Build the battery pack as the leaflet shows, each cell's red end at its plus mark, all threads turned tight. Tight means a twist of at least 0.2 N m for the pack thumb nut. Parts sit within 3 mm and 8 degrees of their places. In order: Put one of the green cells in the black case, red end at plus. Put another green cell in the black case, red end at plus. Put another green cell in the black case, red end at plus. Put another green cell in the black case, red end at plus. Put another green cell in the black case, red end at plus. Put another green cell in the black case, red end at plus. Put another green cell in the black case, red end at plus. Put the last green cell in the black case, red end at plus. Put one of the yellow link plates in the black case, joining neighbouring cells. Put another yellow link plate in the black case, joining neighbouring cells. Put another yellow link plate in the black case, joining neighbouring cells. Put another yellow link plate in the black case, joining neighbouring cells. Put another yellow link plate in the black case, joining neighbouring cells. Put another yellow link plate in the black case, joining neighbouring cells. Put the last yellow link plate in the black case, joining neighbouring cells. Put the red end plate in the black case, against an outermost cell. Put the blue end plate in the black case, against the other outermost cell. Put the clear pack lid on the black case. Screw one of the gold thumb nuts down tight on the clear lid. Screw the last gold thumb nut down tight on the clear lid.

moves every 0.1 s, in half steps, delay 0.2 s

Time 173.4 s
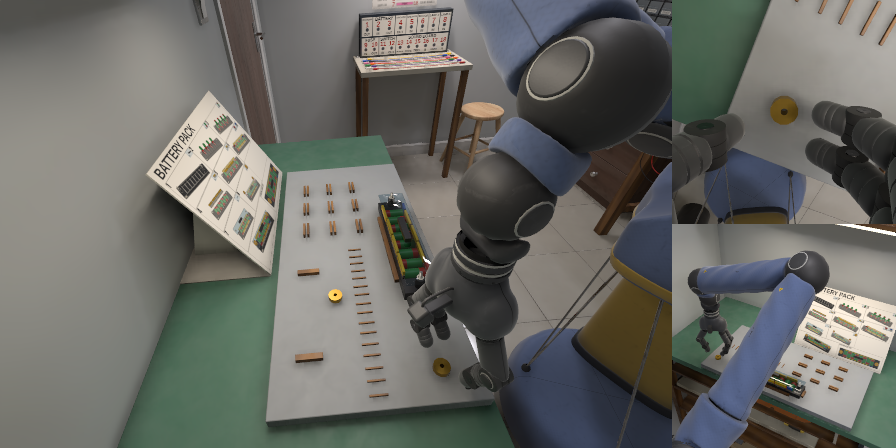C540 R535609308500600500456500590044t500461677i515529678m485527678e545483410

R502502500500500502500t500503500i500499500m500499500
Rt500503500
Ri500501500m500501500
R502498500
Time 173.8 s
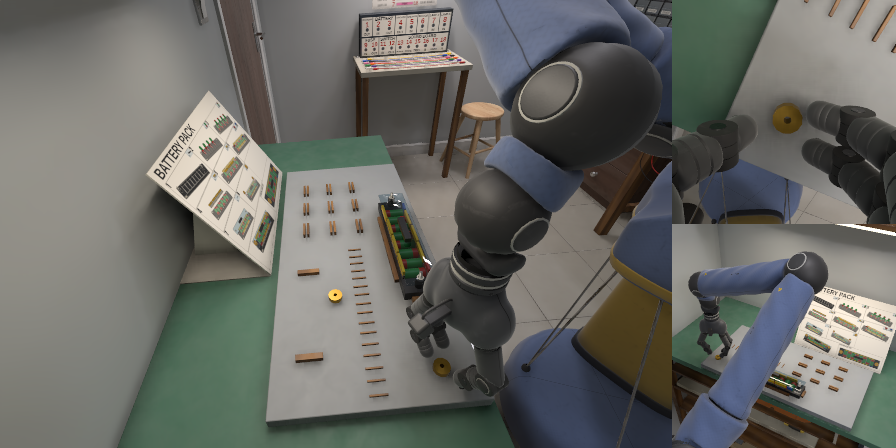C540 R534611308500600500454500589033t500469677i515525678m485525678e544484409

R502508500
R504520498
R504526498e484524498
R504524498
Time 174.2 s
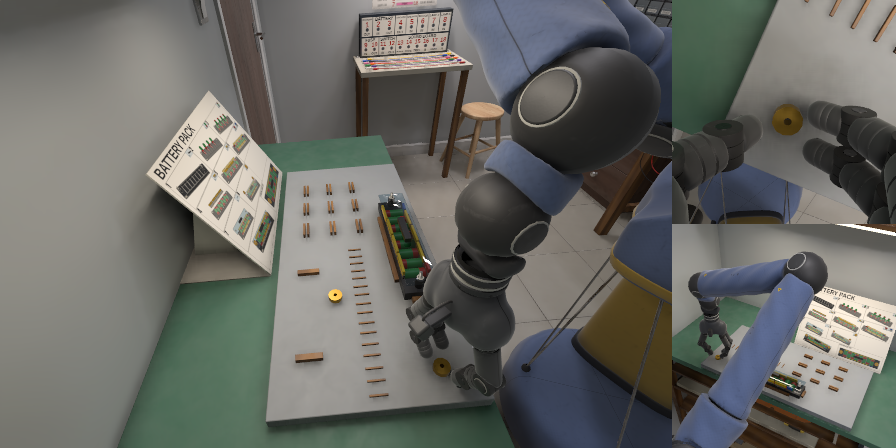C540 R534613308500600500454500589030t500473677i515526678m485526678e544484409

R502514500
hold
Rt500505500i500495500m500495500
R502502500500500500500
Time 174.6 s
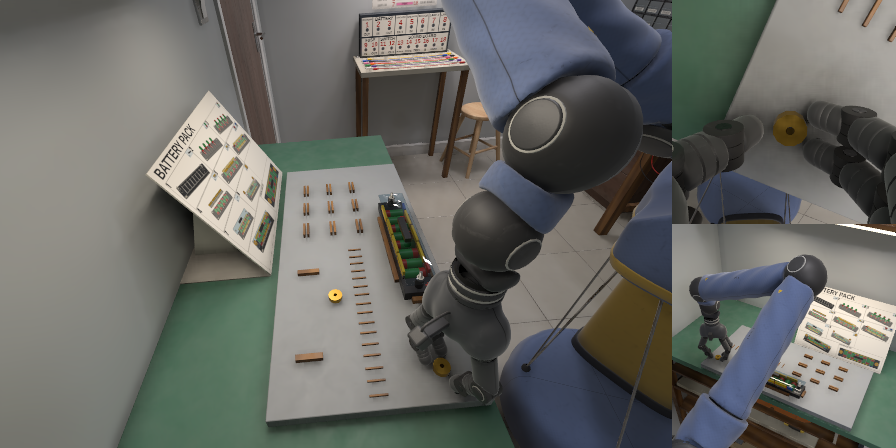C540 R535617307500600500454500589030t500473677i515526678m485526678e542487408

Rm500495500
Rt500506500i500495500m500495500
Rt500506499i500495500m500495500
Rt500507499i500495500m500495500
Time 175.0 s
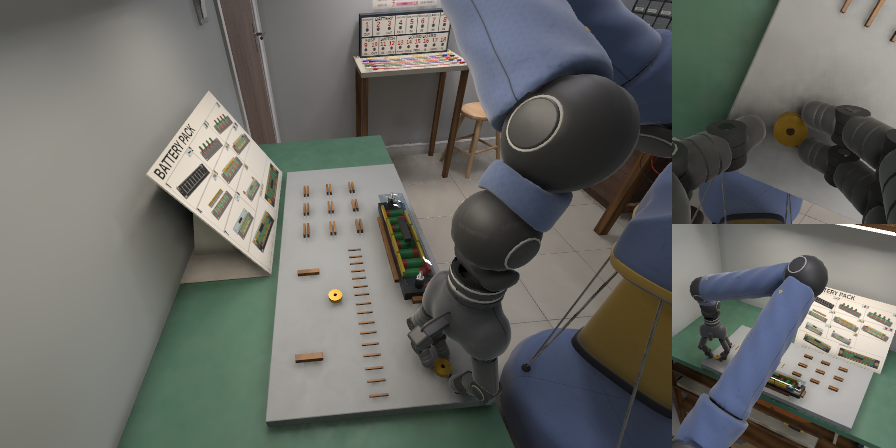C540 R535617307500600499454501589024t500475677i515522678m485521678e542488408

Rt500507499i500495500m500495500
Ri500495500m500495500
Rt500502499i500495500m500499500
Rt500504498i500499499m500498499
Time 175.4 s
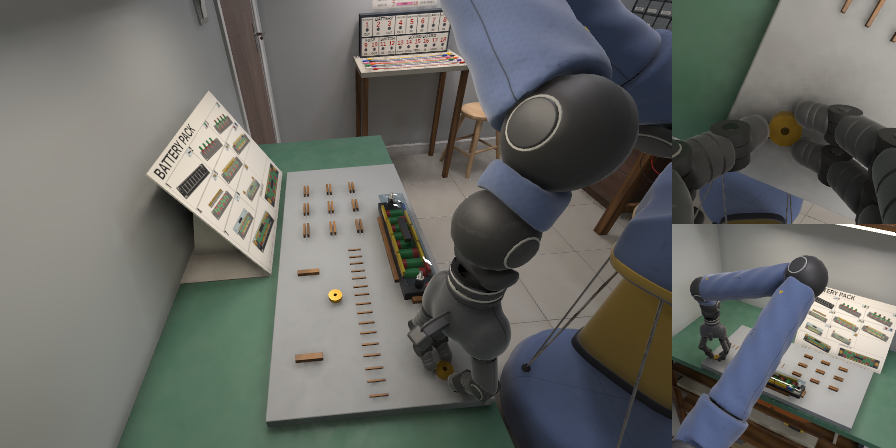C540 R535617307501600499454501589015t500478678i515516678m485516679e542488409

Rt500508497i500498498m500496498
hold
hold
Ri500498499
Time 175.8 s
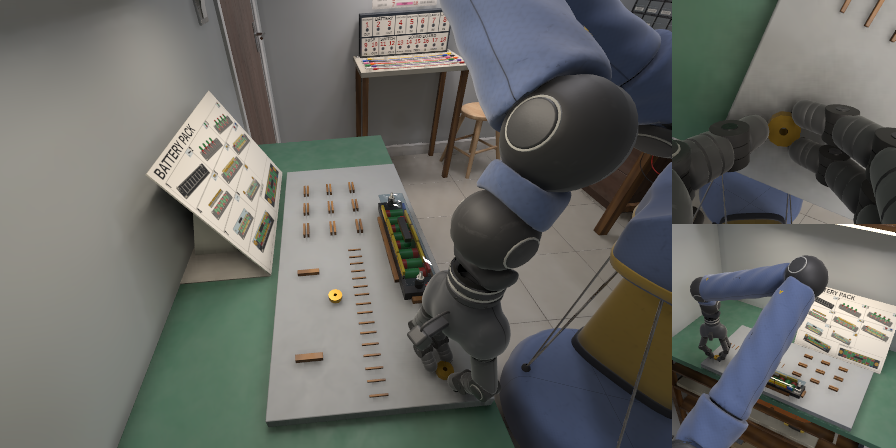C540 R535617307501600499454501589014t500478677i515515678m485515678e542488409

hold
hold
R502498502
R502492502
R502484500
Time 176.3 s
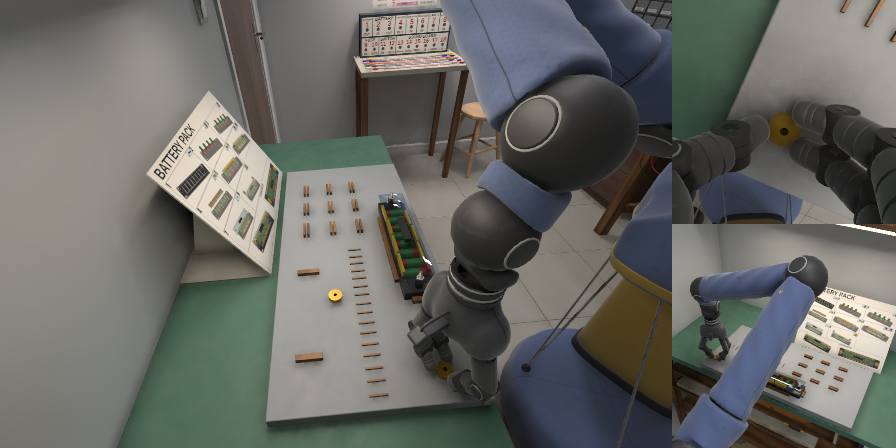C540 R535617307501600499454501589014t500478677i515515677m485515678e542488409

R502478500
R502474500t500504499i500498500m500497499
R504474498
R504482498
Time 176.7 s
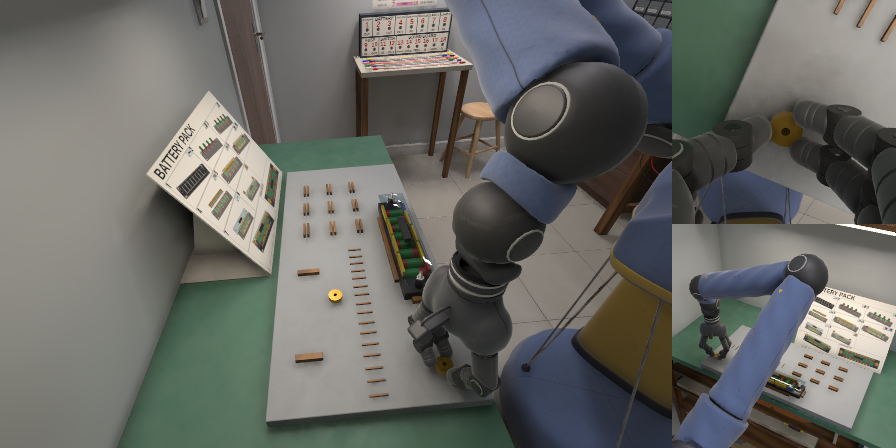C540 R535613308500600500454500589013t500479677i515516678m485516678e543486409

Ri500497499
hold
hold
R501480508500494500500
R502462522500486500500
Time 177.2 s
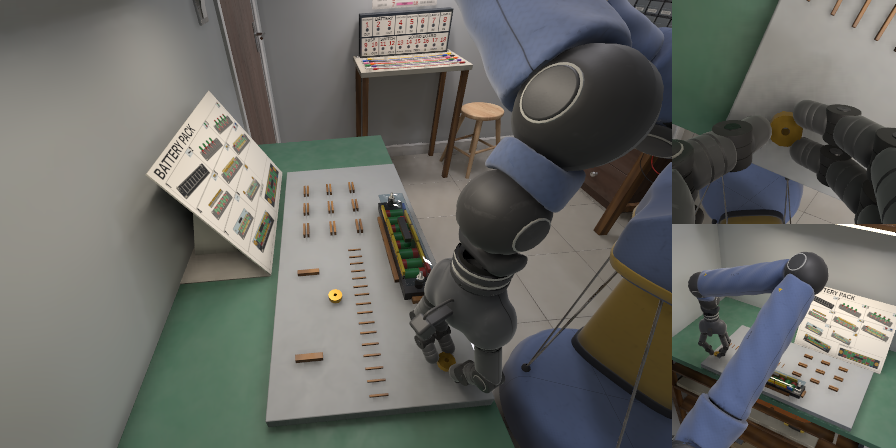C540 R535611307500600500454500589014t500479677i515516678m485516678e544484409

R501454552500472500500e516488558
R498458578500456500500e518492580
R497462590500448500500e525492591
R497462590502446500500t500505498i500497499m500496498e529492589
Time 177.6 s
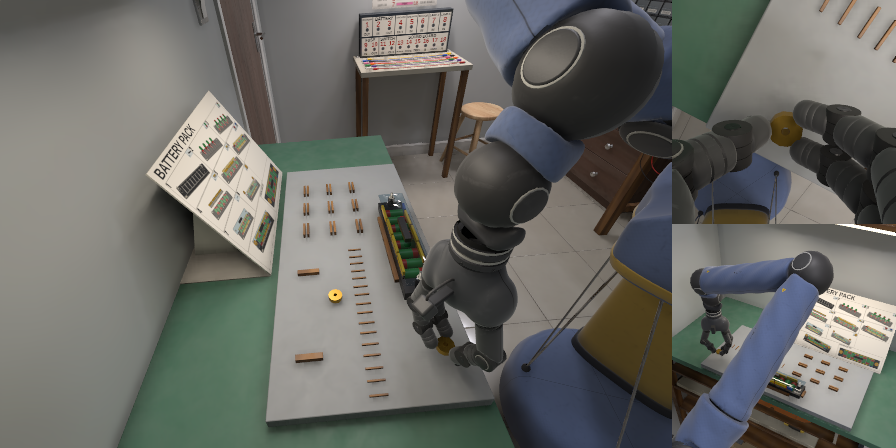C540 R534605313500600500444500583014t500479677i515516678m485516678e547482416

R499460590502446500500t500506498i500496499m500495498e533496588
R499460588502448500500e534498586
R499468574504456500500e527500567
R499476552504468500500
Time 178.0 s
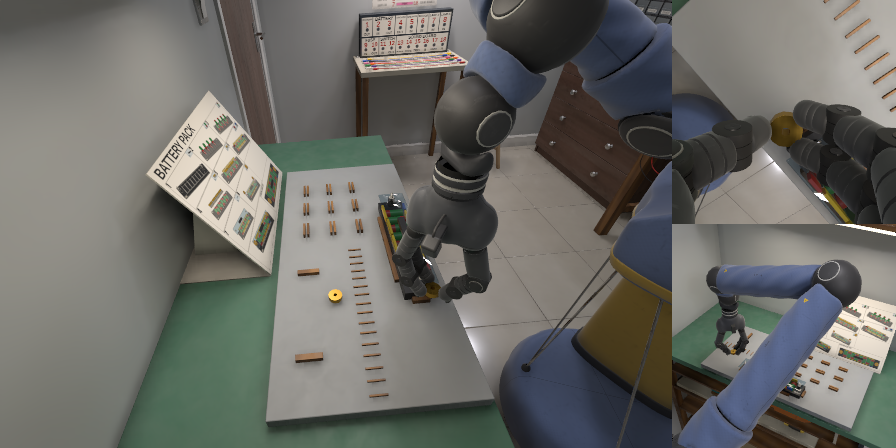C540 R533597335500600499414501551013t500479677i515516678m485515678e556480442

R501488526502484500500
hold
R502496500502500500500
R502496498
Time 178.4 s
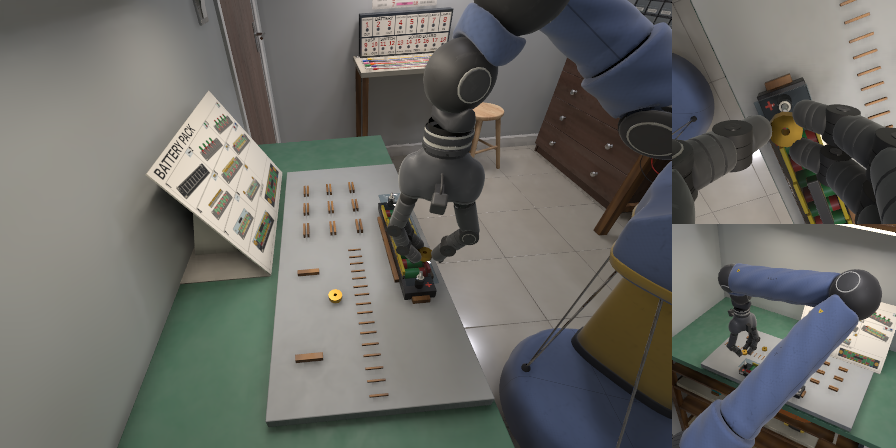C540 R533593344500600499406500533013t500479677i515516678m485515678e559480449

R504500498502498500500
R504516498502484500500
R502532498500472500500
R502540500500474500500
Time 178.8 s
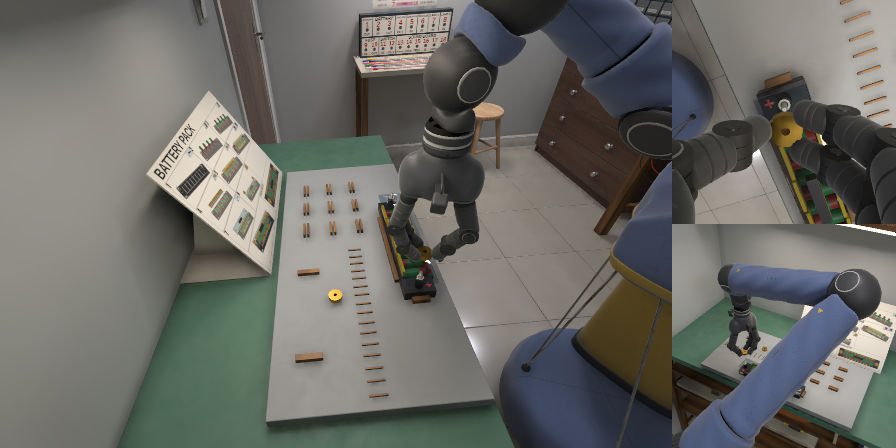C540 R533593345500600500405500532013t500479677i515516678m485515678e559479448

R504538500500484500500
R504526498
R504514498500498500500
hold
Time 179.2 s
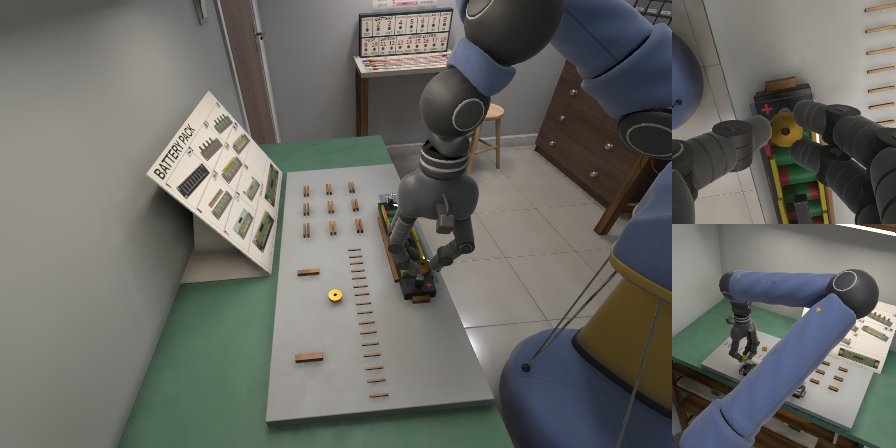C540 R533602344500600500401500515013t500479677i515516678m485515678e556482446

R502500500
R502498500
hold
hold
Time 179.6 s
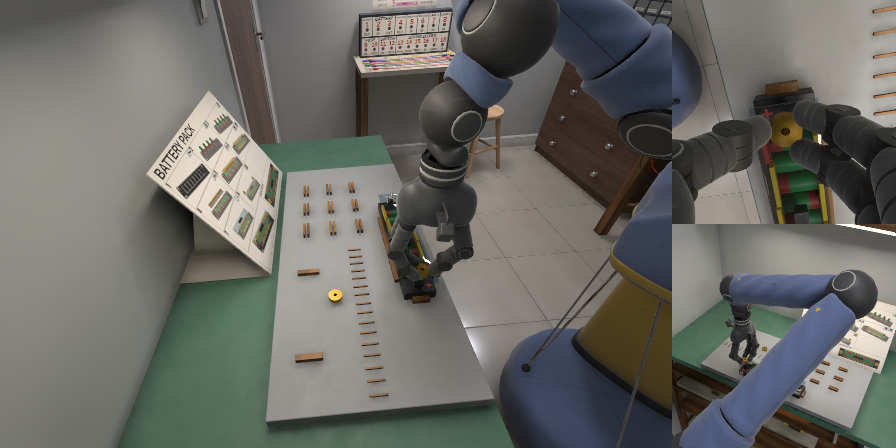C540 R533604344500600500401500515013t500479677i515516678m485515678e555482446

R504504498e491514505
R502510500500506502500
R502508500500540502500
R502500498500578500500t500504499i500498499m500497499
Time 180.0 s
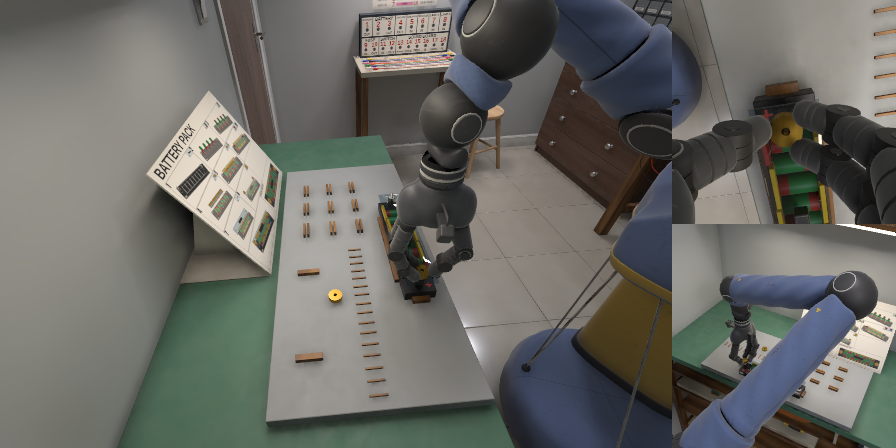C540 R533605344500600500401500516013t500480677i515516678m485515678e555483446

R502500498500596500500t500505498i500498499m500496499e487520507
R502500498498598500500i500497499
R502500500498600500500m500495498
R502498500500600500500e489516505
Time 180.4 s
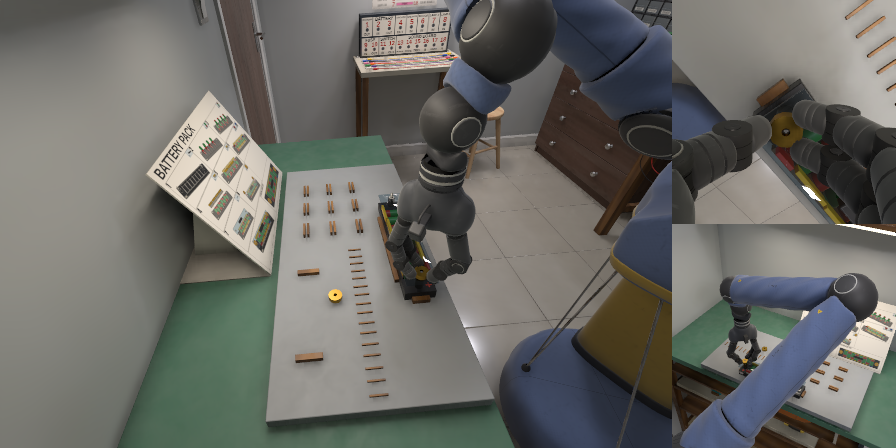C540 R533605344500600500425500566013t500480677i515515678m485516678e553485446

R502500498500600500500
R502500498500600500500e489518505
R502498500500600502500
R502498500500598502500e489518505
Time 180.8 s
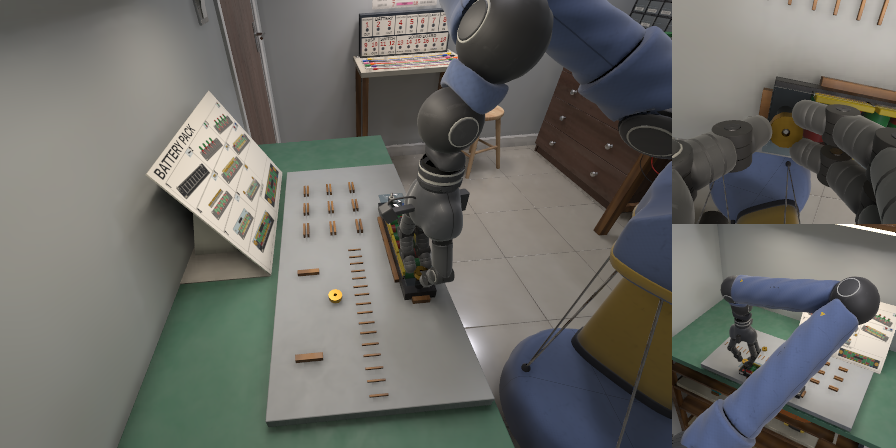C540 R533605344500600500488500599013t500480676i515515678m485516678e552488447

R502498500500598500500
R502500500500598500500
R502498500500598500500e491518505
R502498500500598500500
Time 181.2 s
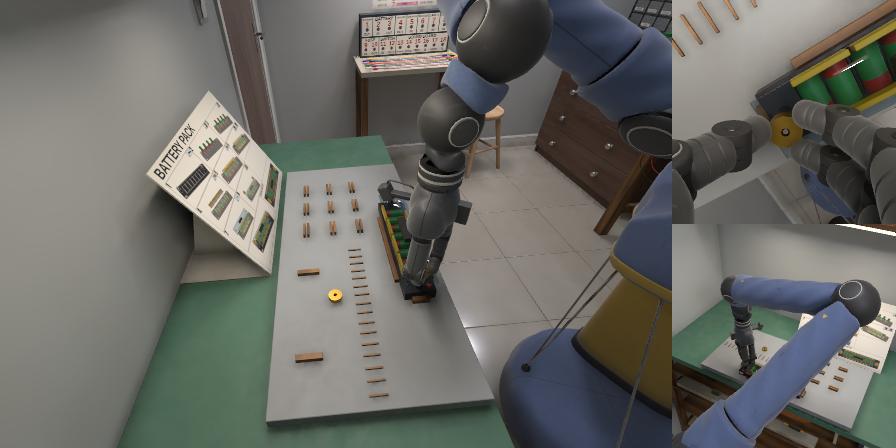C540 R532605344500600500558500581013t500479676i515515678m485515677e550490448

R502500500500596500500
R504498500500596500500e493516507
R504498500500594500500
R504500500500594500500
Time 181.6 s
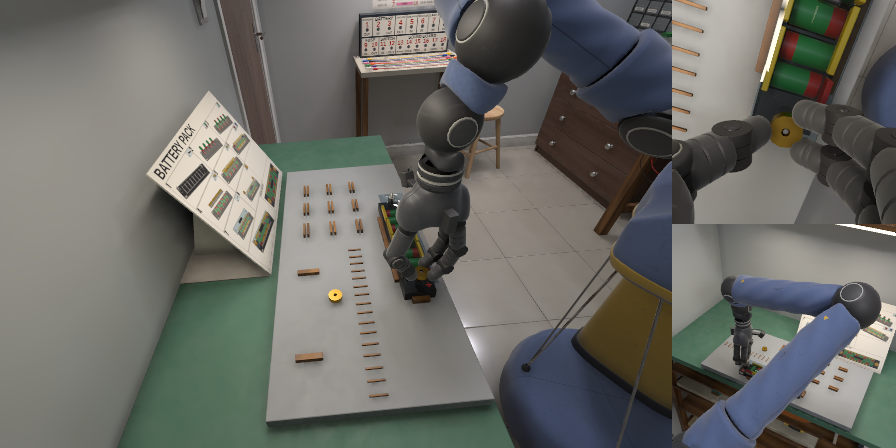C540 R532605345500600500599500513013t500479676i515515678m485515677e549493449

R504498500500594502500e491516507
R504498500500594502500
R504500500500592500500
R504498500500592500500e493516505
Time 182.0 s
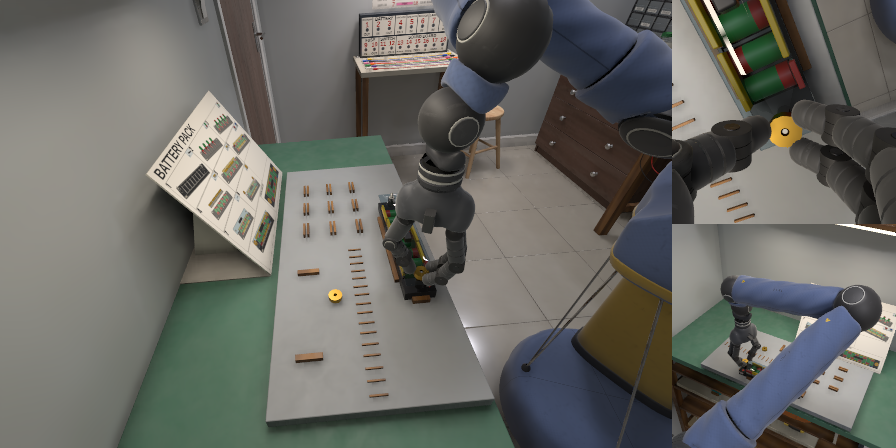C540 R533605345500600500588500453013t500479676i515515678m485515677e548494449

R504498500498592500500e506496503
R504500500498592500500
R506498499500592500500
R504498498500592500500
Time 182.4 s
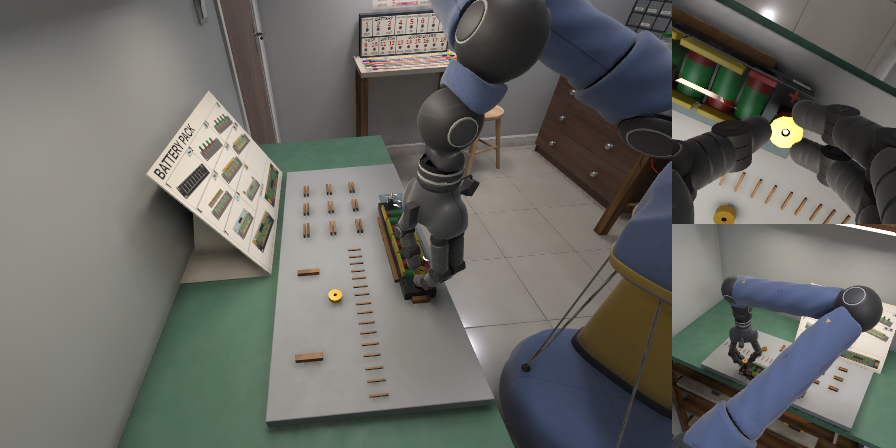C540 R533605345500600500530500405013t500479676i515515678m485515677e549493449

R504498498500594500500
R504498498500594500500e493514505
R504498498498594500500
R504498498498594500500
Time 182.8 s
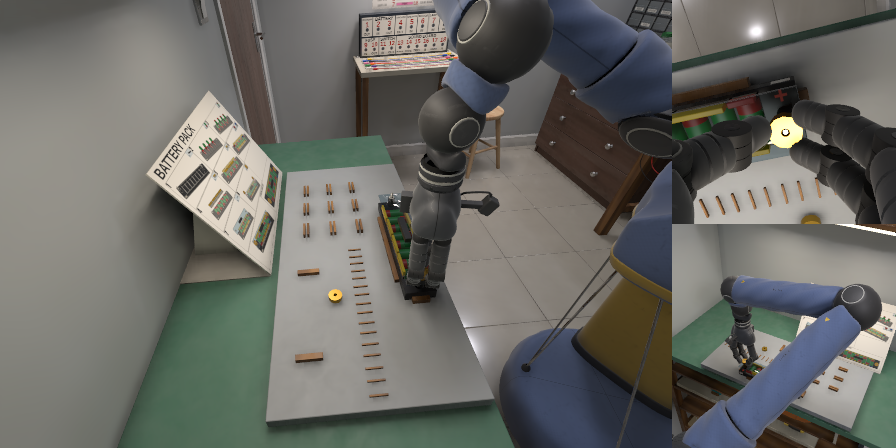C540 R533605345500600500470500405013t500479676i515515678m485515677e549493449

R504498498500584500500
R504498498500560500500e502494496
R502498498500538502500t500503499i500498499m500497499e508482497
R502498498500522502500t500501500i500499500m500499500
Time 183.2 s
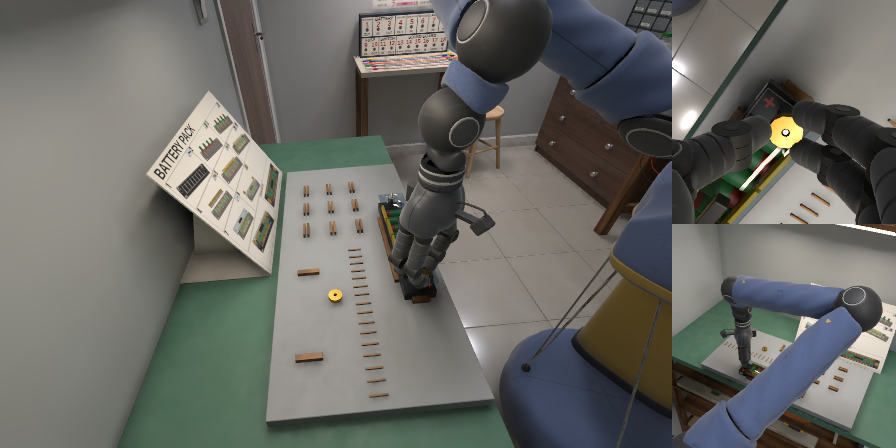C540 R533605345500600500419500442013t500479676i515515678m485515677e548495449

R504498498500510500500t500499500i500501500m500501500
Rt500498500i500503500m500503500
R502498500500500500500t500496500i500504500m500504500
Rt500496500i500504500m500504500
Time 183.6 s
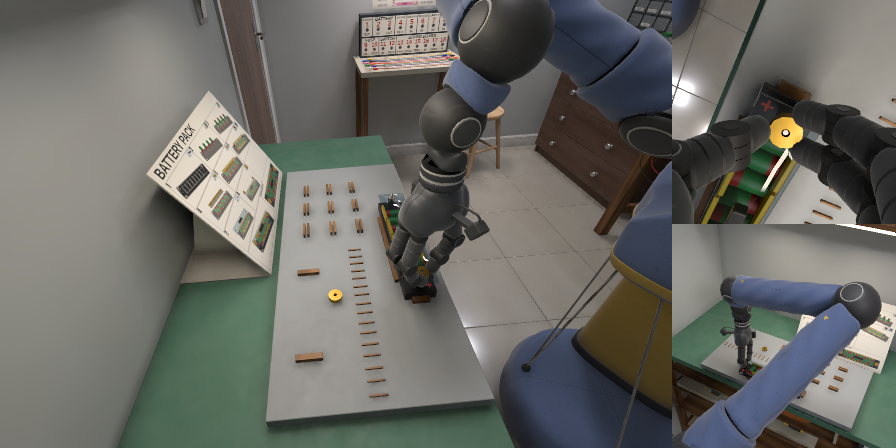C540 R533605345500600500411500454015t500478677i515516678m485517678e549492448

Ri500504500m500504500
R504496500500486500500t500500499i500505500m500503500
R504494502500448500500t500501500m500503500
R504494504500418500500
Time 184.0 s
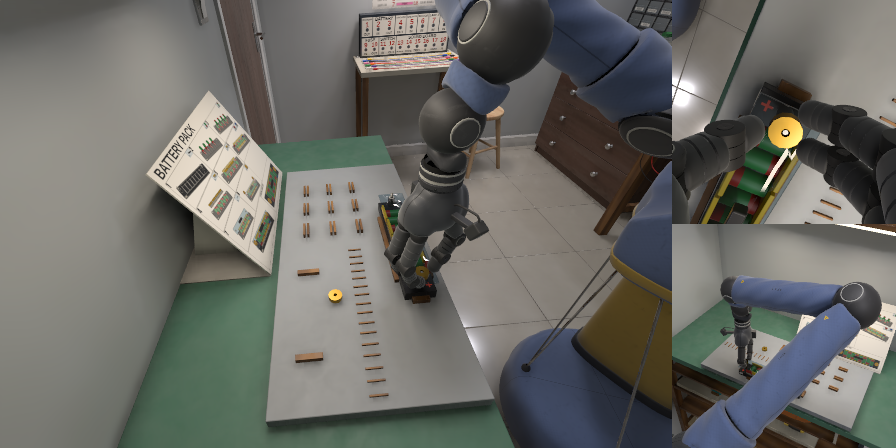C540 R533605345500600500412500453024t500474677i515520678m485521678e549492448

R502494504500406500500e506498505
R500496502500404500500
R498498500500404500500
R498498500502406502500e502496498
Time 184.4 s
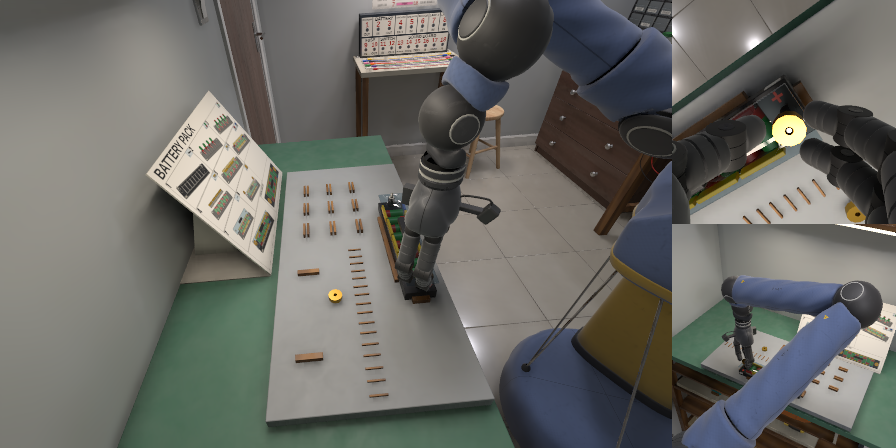C540 R533605346500600500462500408025t500475677i515523678m485523678e551490449

R500496498502404502500
R500498498500404500500
R500496498500406500500e502496498
R500496498500406500500
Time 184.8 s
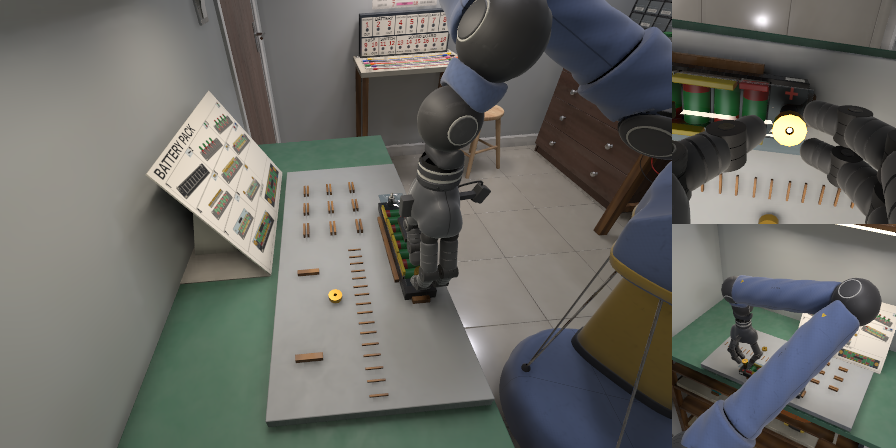C540 R532605345500600500532500405025t500475677i515523678m485524678e553487448

R500498496502404500500
R500498496502404500500e501494492
R502498496500404500500
R502498496500404500500
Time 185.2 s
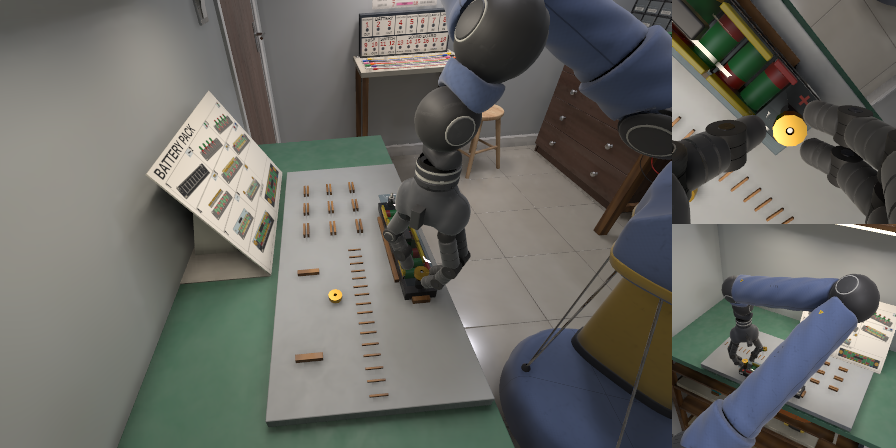C540 R532605345500600500581500442025t500475677i515523678m485524678e554485447

R502496496500406500500e503492494
R502496496500406500500
R504498496500406500500
R504496496500404502500e504492496
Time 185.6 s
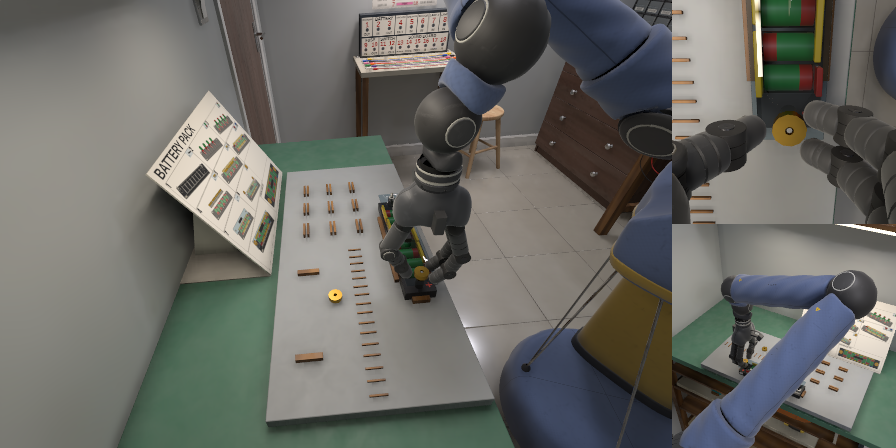C540 R532605344501600500600499509025t500475677i515523678m485524678e555483445

R504496496500404502500
R506498499500404500500
R506498499502406500500e504494496
R506496499500406500500
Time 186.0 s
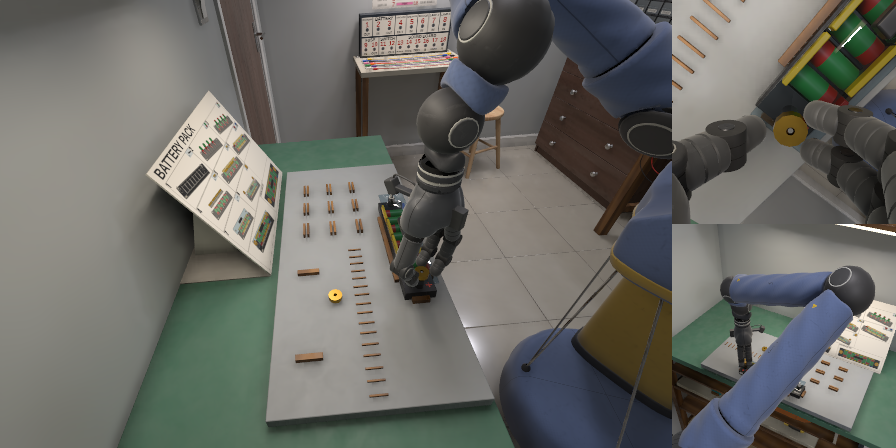C540 R532605344500600500569500573025t500475677i515523678m485524678e556480444

R506498499500404500500
R506496501500404500500
R506496501502404500500e504492496
R506498501500404500500
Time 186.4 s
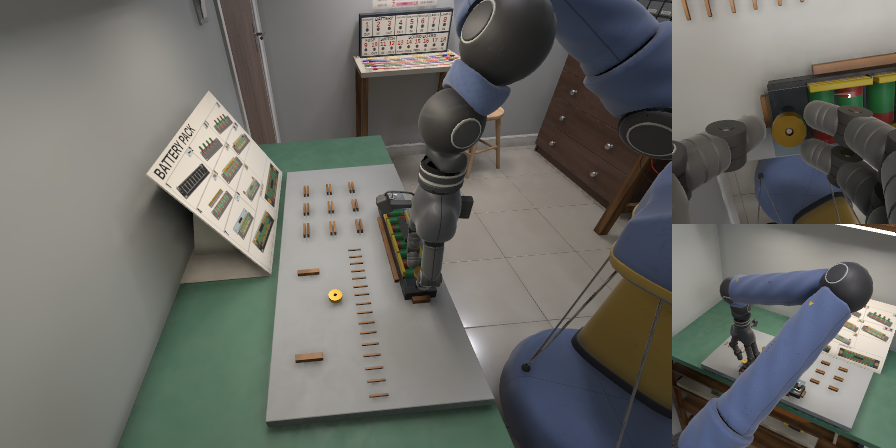C540 R533605344500600500504500600025t500475677i515523678m485524678e558477442

R504498500500406500500
R504496502500406500500
R504496502500404500500t500505500i500495500m500496500e506492499
R504498502500404500500
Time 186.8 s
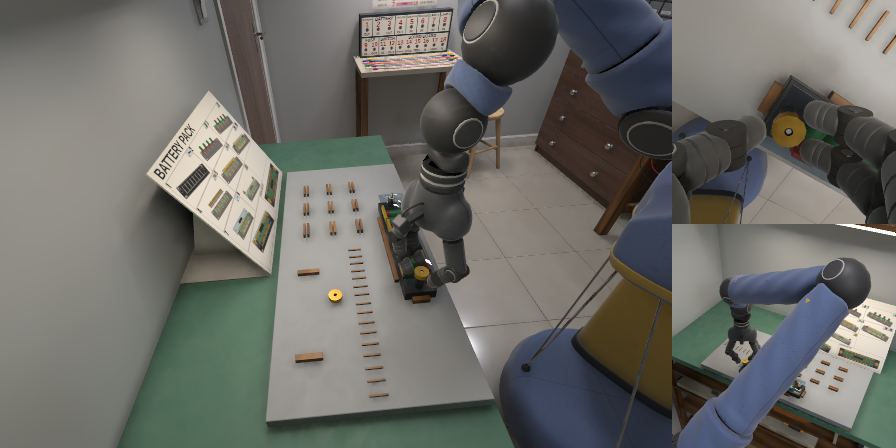C540 R533605344500600500438500578025t500475677i515523678m485524678e560474441

R504498502500414500500t500505500m500496500
R504498502500450500500t500505500i500500501m500496500
Rt500505500i500501500m500496500
R502496500500498500500t500500499m500496500e494508503
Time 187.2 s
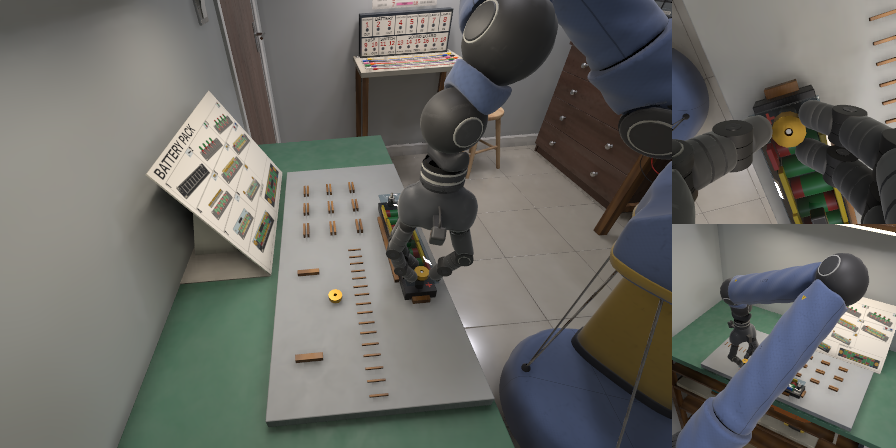C540 R534606345500600500403500524017t500480677i515520678m485520678e563471440

Rt500502499i500498499m500499500e494508501
Rt500506498i500494499m500497499
Rt500508497i500494498
R504496498500502502500t500507498i500495499e491514507
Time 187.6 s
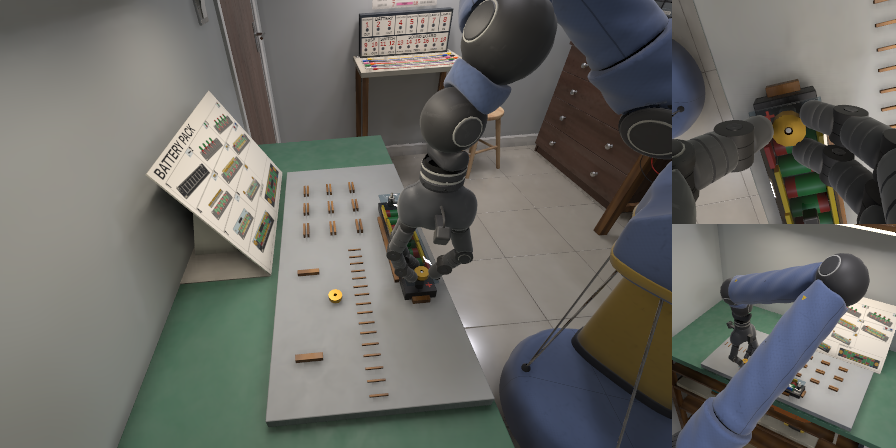C540 R534606345501600500402501522015t500481677i515520678m485518678e563471440

R502498498500512502500t500507497m500496498e483524510
R502498498500546500500t500508497i500494498m500495498
R502496496500580500500
R500496496500596500500t500509497i500493498m500495498e485520505
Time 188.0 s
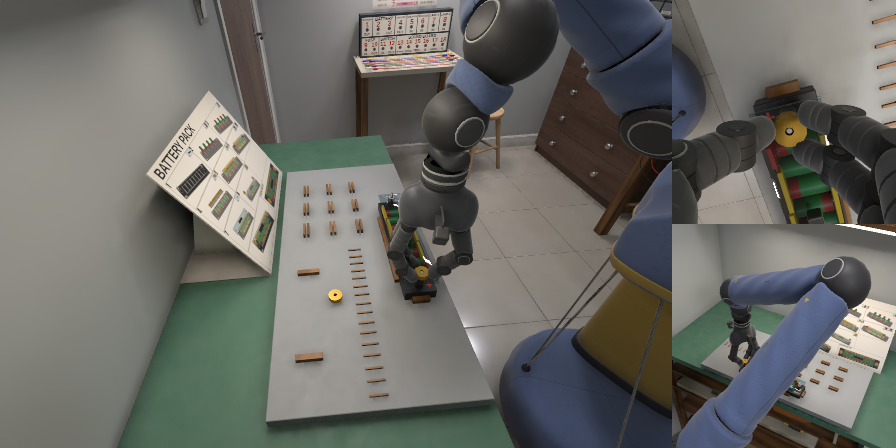C540 R534606345500600500404500529013t500482676i515519678m485517678e561473441

R500496496500598500500t500510497m500494498
R500496498500598500500t500510496i500492497m500493497
R500496498500596502500e485520509
R500498498500596502500
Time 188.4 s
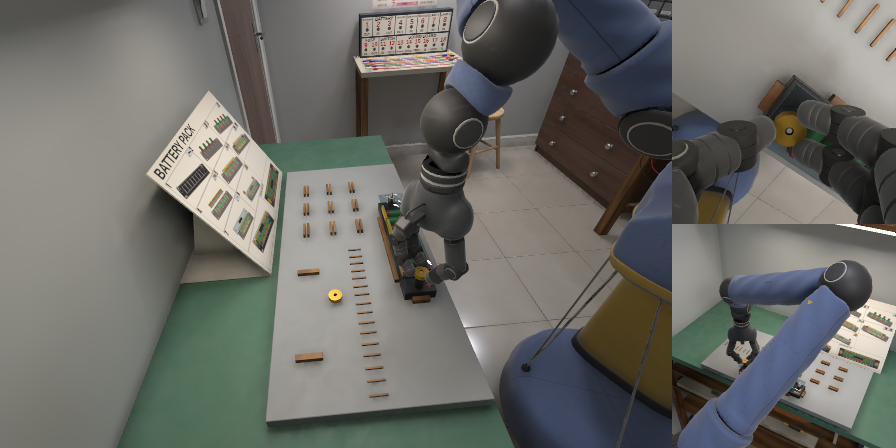C540 R534605344500600500446500584013t500483677i515519678m485517678e559476442

R500498498500598500500t500510496
R500496498500598500500
R500496500500596500500e489520511
R500496500498596502500
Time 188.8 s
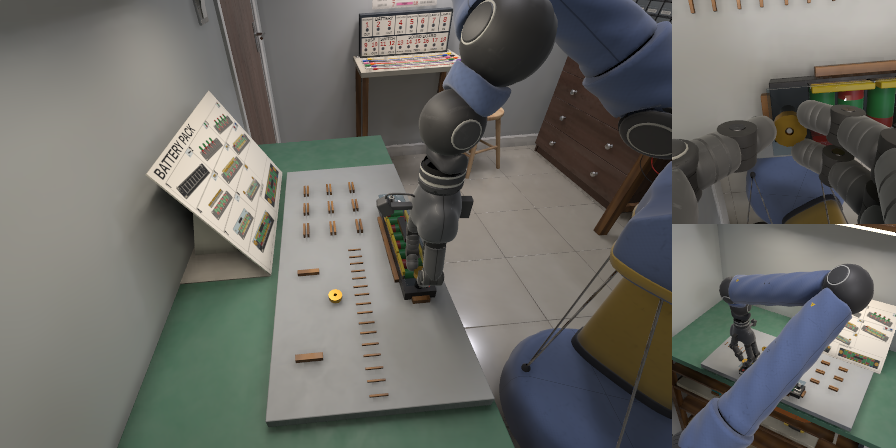C540 R533606344500600500525500597012t500483676i515519678m485517677e557479443

R500496502500598502500
R500496502500598500500e487518507
R500496500500596500500
R502496502500596500500
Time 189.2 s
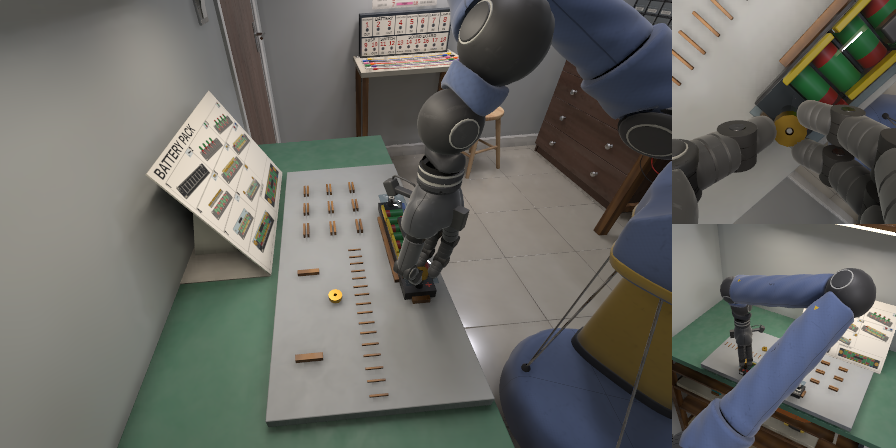C540 R532606344500600500583500555012t500483676i515519678m485517677e555482445

R502496502500598500500e491520511
R502496502500598500500
R502496502500596500500
R504496502500596502500e491518511
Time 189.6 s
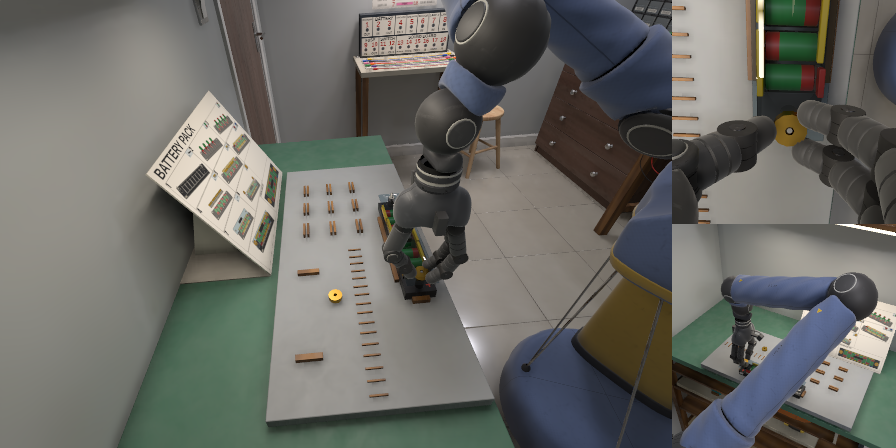C540 R532606345500600500599500486012t500483676i515519678m485517677e553485446

R504496502500598502500
R504496502498598500500
R504496500498596500500e493518511
R506496501500596500500
